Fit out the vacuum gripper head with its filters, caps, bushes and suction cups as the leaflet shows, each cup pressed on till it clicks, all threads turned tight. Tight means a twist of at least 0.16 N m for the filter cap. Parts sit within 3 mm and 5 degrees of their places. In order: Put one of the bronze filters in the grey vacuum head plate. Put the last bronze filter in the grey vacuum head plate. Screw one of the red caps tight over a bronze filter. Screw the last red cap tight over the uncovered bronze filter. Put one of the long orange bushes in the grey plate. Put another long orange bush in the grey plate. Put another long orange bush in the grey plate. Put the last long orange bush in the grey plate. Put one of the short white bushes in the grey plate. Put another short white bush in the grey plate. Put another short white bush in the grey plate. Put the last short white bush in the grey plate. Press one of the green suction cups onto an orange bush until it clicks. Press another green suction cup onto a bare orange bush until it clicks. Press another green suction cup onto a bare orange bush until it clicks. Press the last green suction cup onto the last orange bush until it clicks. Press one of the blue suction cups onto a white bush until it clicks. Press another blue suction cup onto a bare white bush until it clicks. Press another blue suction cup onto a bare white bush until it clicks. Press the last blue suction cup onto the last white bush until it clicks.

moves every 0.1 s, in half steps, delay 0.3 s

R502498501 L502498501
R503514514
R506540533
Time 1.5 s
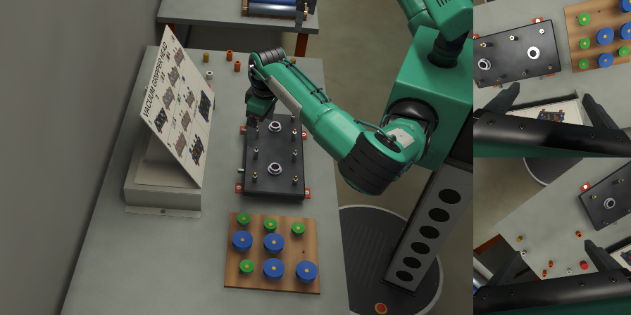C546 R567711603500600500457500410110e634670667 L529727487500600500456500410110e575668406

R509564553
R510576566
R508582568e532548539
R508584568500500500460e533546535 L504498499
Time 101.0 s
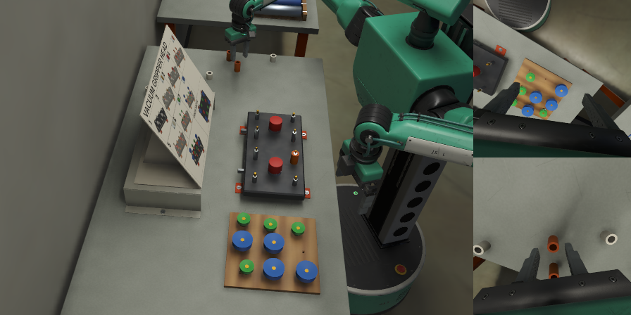C546 R517776641500600499417500445044e585718706 L581727436500600500528500404110e670668407

R501498498
R501496498
hold
hold
hold
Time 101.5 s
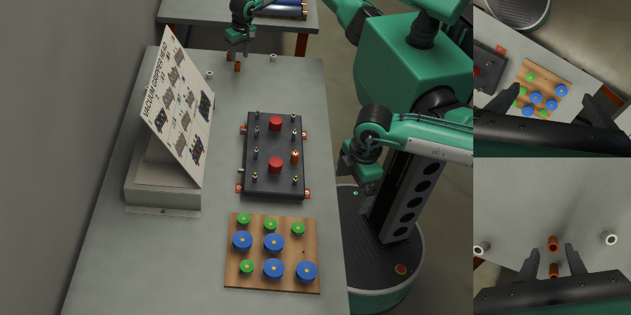C546 R517776641500600500417500445044e585718706 L581727436500600500528500404110e670668407

R498510507
R495524512
R497538511
R499546504
R502540500
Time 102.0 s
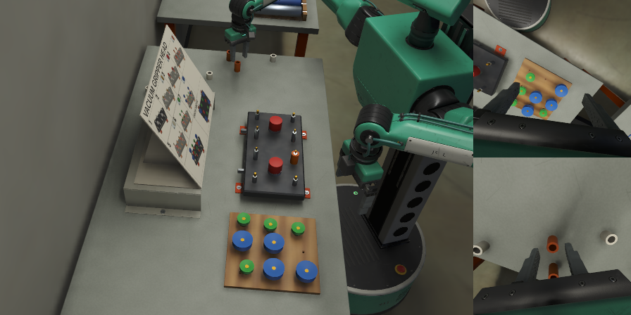C546 R516777642500600500417500445044e585718706 L581727436500600500528500404110e670668407

R502528500
R502514501
hold
R502498500
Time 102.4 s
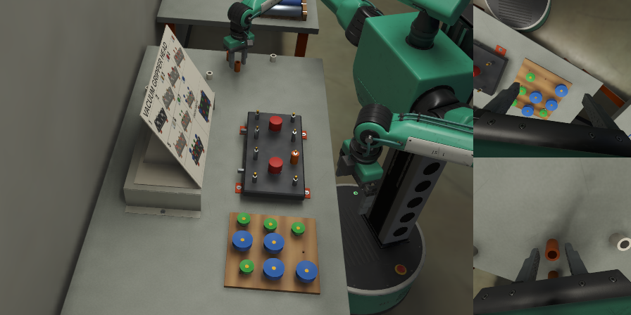C546 R516787643500600500417500445044e584719705 L581727436500600500528500404110e670668407

R502498500500500500470
hold
R502498500
hold
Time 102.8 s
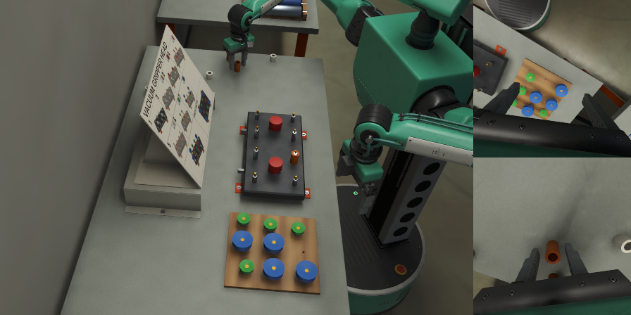C546 R516787643500600500417500445043e584719706 L581727436500600500528500404110e670668407

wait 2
R505470488
R514442472
R525440444
R536456419e462474480
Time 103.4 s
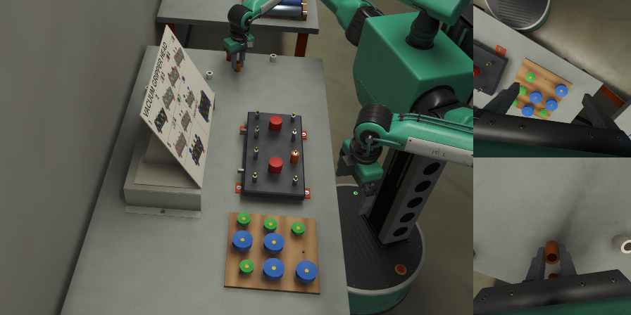C546 R516787643500600500417500445023e584719705 L581727436500600500528500404110e670668407

R543468405e448466474
R544472403e443462469
R546476402
R544476401
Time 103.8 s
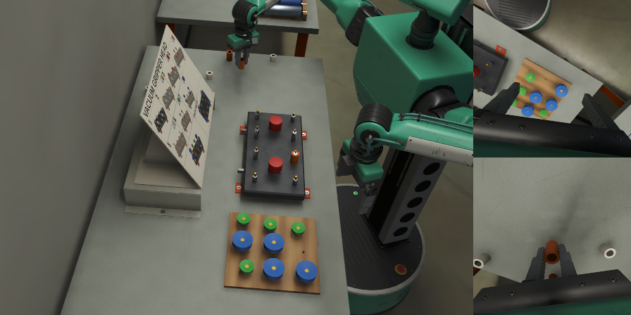C546 R520777632500600500417500445023e580716704 L581727437500600500528500404110e670668407

R544476401
R544476403e427456438
R544476401e428448431
R544476401
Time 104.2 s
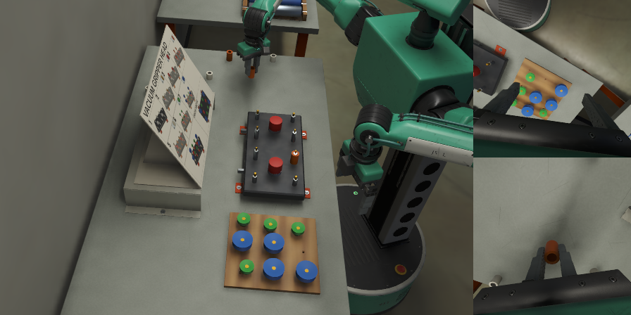C546 R530772609500600501416500445023e564706693 L581727436500600500528500404110e670668407

R544476401
R544476403498500500500
R544476403e438456400
R544476403e445454394
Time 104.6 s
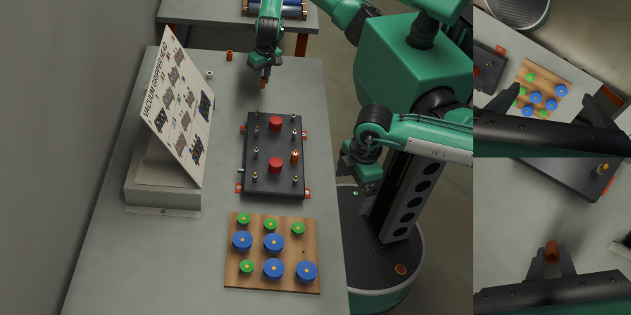C546 R539767588500600501416500445023e548696677 L581727436500600500528500404110e670668407

R544476401e451456386
R542476401e460464386
R542476403e468466384
R542476403e474470385
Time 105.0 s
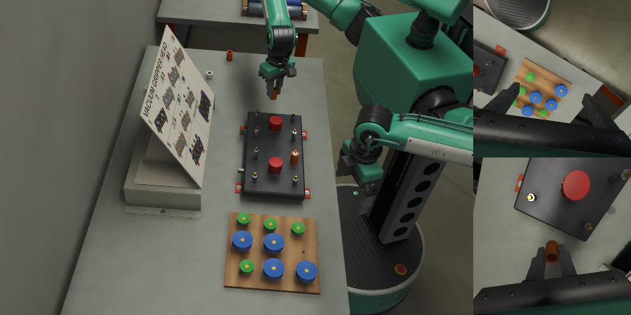C546 R547763571500600501416500445023e539689661 L581727436500600500528500404110e670668407

R544478403e482472383
R543484407
R532500428
R522516454
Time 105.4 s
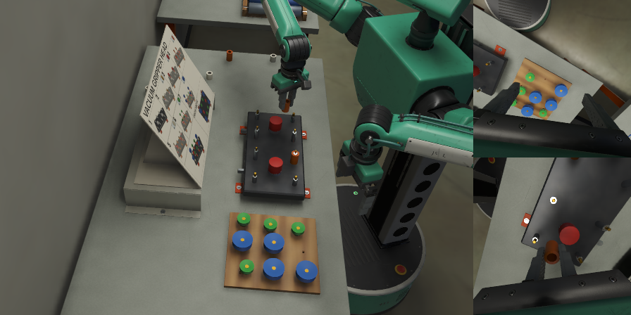C546 R556758550500600500416500445023e532681637 L581727436500600500528500404110e670668407

R510516481
hold
hold
hold
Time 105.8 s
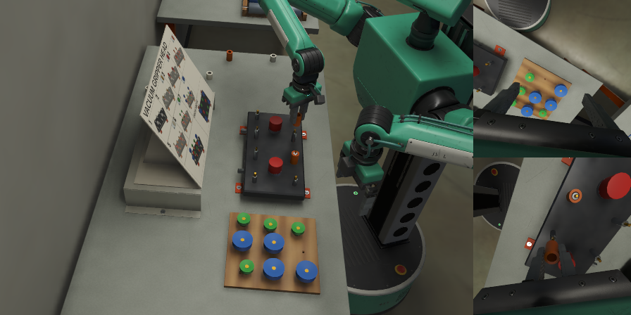C546 R563759533500600500417500445023e529679617 L581727436500600501528501404110e670668407

hold
hold
R501500504
R499500506
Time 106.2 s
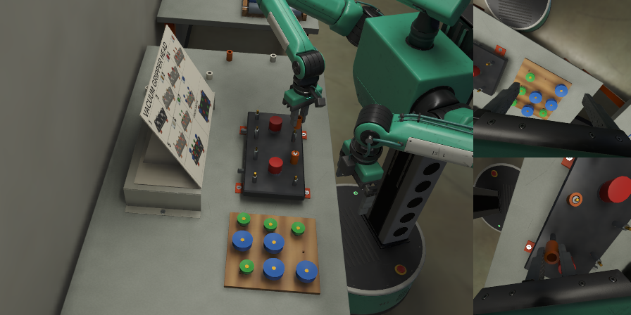C546 R563759533500600500416500445023e529679617 L581727436500600500528501404110e670668407

hold
hold
R502498501
hold
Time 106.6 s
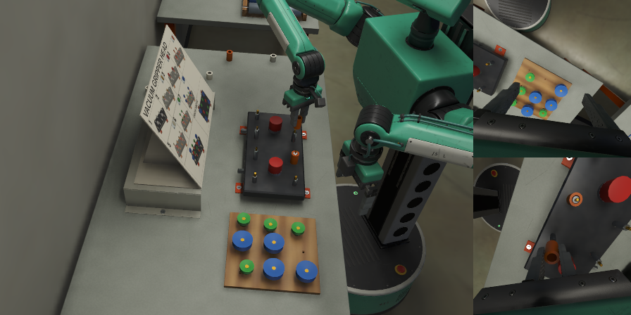C546 R563759533500600500417500445023e529680617 L581727436500600501528501404110e670668407

R500502502
R499512502
R497520503
R499524504
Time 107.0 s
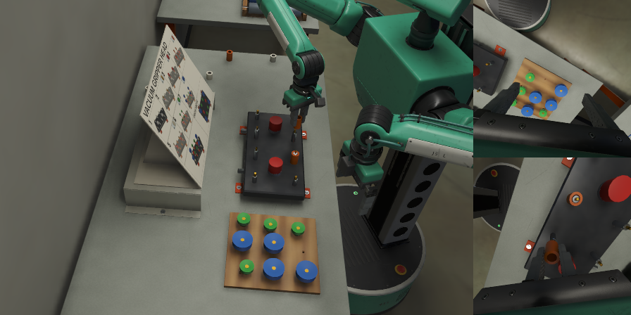C546 R563759533500600500417500445023e529680617 L581727436500600501528501404110e670668407

R501522504
R502518501
R502512501
R500510502
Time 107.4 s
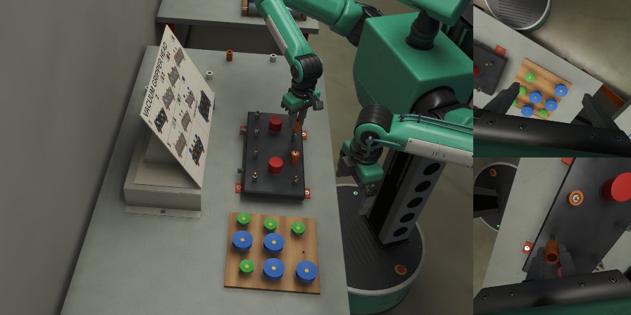C546 R562763534500600500416500445023e528682617 L581727436500600501528501404110e670668407

hold
R502506501
hold
hold
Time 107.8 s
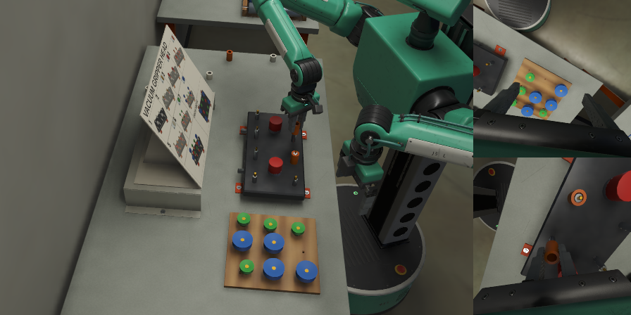C546 R562766534500600500416500445023e528683616 L581727436500600501528501404110e670668407

hold
R502512501e499502496
R502528501
R502536501
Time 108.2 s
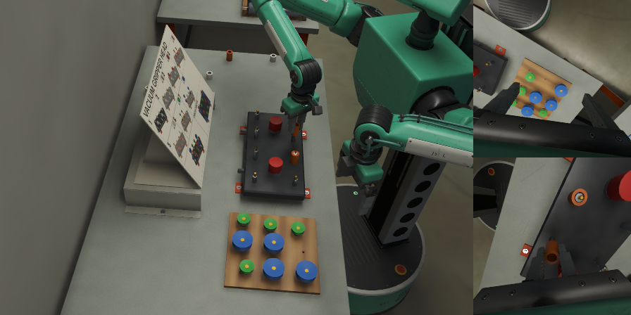C546 R562767534500600500416500445023e527684616 L581727436500600501528501404110e670668407

R502534501
R502526501
R502514501500500500515
R502504501
